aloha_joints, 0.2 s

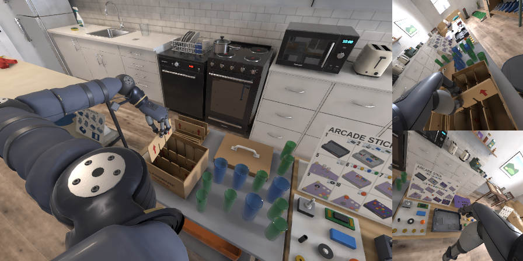R joints 108 57 -68 122 -95 101 -118, 451 -217 1270, 0 0 -100, 100 0 0, 96, tips 15 -12 123, 21 106 124, 4 106 125, -13 107 122, -28 104 102. L joints 89 118 -99 97 130 -72 -81, 269 552 1017, 2 -7 -100, -64 77 -6, 0, tips 15 -38 124, 24 -52 126, 7 -54 125, -10 -42 58, -22 -41 53. Torso joints 757. Base. Head 54 42. Camera 99 68 1475, 43 60 -67, 81 -58 0
[1.556, 2.058, -1.727, 1.686, 2.275, -1.258, -1.414, 0.00, 0.015, -0.038, 0.124, 0.024, -0.052, 0.126, 0.007, -0.054, 0.125, -0.010, -0.042, 0.058, -0.022, -0.041, 0.053, 1.887, 1.000, -1.181, 2.129, -1.663, 1.756, -2.055, 1.00, 0.015, -0.012, 0.123, 0.021, 0.106, 0.124, 0.004, 0.106, 0.125, -0.013, 0.107, 0.122, -0.028, 0.104, 0.102, 0.757, 0.000, 0.000, 0.000, 0.948, 0.733]

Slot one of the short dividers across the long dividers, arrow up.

[1.563, 2.040, -1.762, 1.667, 2.286, -1.257, -1.464, 0.00, 0.016, -0.045, 0.122, 0.023, -0.048, 0.124, 0.006, -0.052, 0.124, -0.011, -0.042, 0.058, -0.021, -0.041, 0.053, 1.887, 1.001, -1.181, 2.129, -1.663, 1.755, -2.057, 1.00, 0.015, -0.012, 0.123, 0.021, 0.106, 0.124, 0.004, 0.106, 0.125, -0.013, 0.107, 0.122, -0.028, 0.104, 0.102, 0.757, 0.000, 0.000, 0.000, 0.946, 0.733]
